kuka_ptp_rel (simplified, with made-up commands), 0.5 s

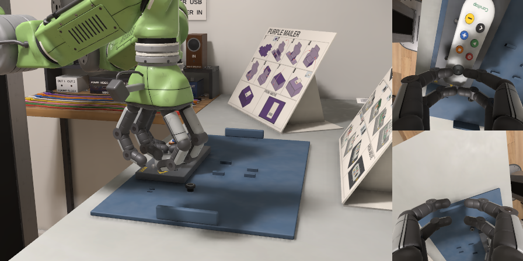R joints 13 -22 77 58 119 148 -55, 462 -288 108, 0 0 -100, -95 32 0, 22, tips 19 -19 131, 18 19 130, -18 19 130, -18 -19 130. L joints -39 -13 55 69 124 143 -2, 393 -52 54, 0 0 -100, 96 28 0, 15, tips 18 16 131, 18 -15 131, -18 -8 128, -18 7 128. Torso joints 712. Base. Camera 692 -898 331, -27 93 -25, 96 28 -1

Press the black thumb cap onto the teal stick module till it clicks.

R: PTP_REL {A1 -14.10, A2 5.62, A3 -15.64, A4 10.34, A5 -0.93, A6 0.91, A7 55.62}
R: GRIP(22.4)
L: PTP_REL {A1 7.40, A2 -8.30, A3 10.45, A4 0.51, A5 -4.72, A6 5.93, A7 -12.13}
L: GRIP(19.8)
L: SET_thumb({thumb_x 0.0, thumb_y 1.4, thumb_z 0.0})
L: SET_index({index_x 0.0, index_y -1.0, index_z -1.0})
L: SET_middle({middle_x 0.0, middle_y -9.7, middle_z 2.3})
L: SET_ring({ring_x 0.0, ring_y 9.7, ring_z 2.3})
SET_torso({t1 -1.1})
